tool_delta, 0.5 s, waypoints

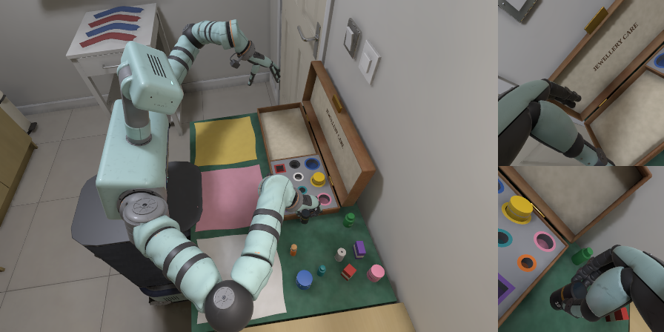R 120 780 400, 0 100 0, 99 0 13, 20, tips 13 21 104, 18 54 105, 4 55 105. L 10 621 838, 0 100 0, -99 0 -13, 81, tips 13 10 103, 18 -89 104, 3 -90 105. Base. Camera 883, -5 80 60, 100 7 0

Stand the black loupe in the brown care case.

R592511500500500500486t502513497i499492498m500495498 L500500500500500500500
